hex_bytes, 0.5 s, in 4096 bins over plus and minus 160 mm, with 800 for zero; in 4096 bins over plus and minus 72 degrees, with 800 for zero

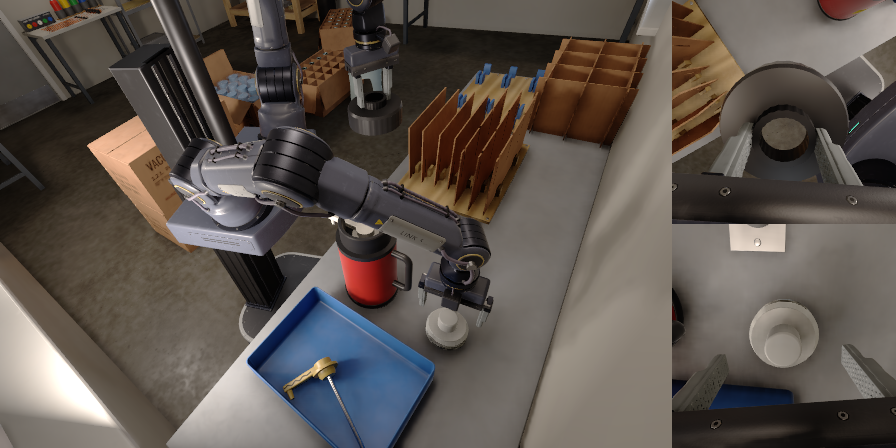R 152 689 364, 0 100 0, 88 0 -47, 110. L 35 398 773, 0 100 0, -94 0 -33, 58. Base. Camera 1536, -10 72 68, 99 14 0

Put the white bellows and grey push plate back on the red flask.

7FE7F98A880080080000080080080080080080090E800800800
